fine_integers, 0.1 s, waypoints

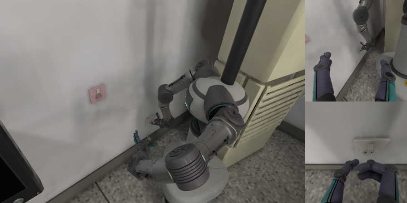R 261 -281 329, 60 -52 -61, -65 -76 0, 0, tips 0 0 96, 8 7 72, -8 7 72. L 285 117 626, -7 -96 -27, -91 17 -39, 83, tips 0 50 96, 8 -49 97, -8 -49 97. Camera 261 607 1212, 1 -79 -62, -100 -5 5
26111,-28131,32904,24064,-8956,11885,0,0,-13,9631,760,714,7150,-760,715,7152,28489,11739,62619,10716,-17734,12787,8320,0,5004,9598,760,-4936,9670,-760,-4935,9670

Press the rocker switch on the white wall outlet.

24245,-29987,30852,23900,-8877,12076,0,0,12,9650,760,722,7164,-760,722,7165,28515,11675,62648,10718,-17735,12792,8320,0,5004,9598,760,-4936,9670,-760,-4936,9669
